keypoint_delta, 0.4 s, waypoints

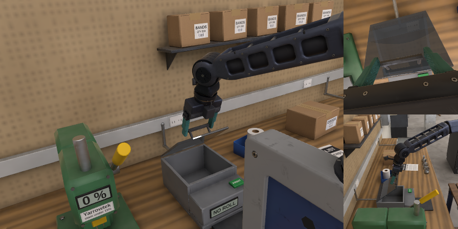R 60 364 769, -16 94 30, 88 0 47, 92. Camera 1508, -3 37 93, 100 8 0

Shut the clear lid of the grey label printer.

R520575465519507484501507474
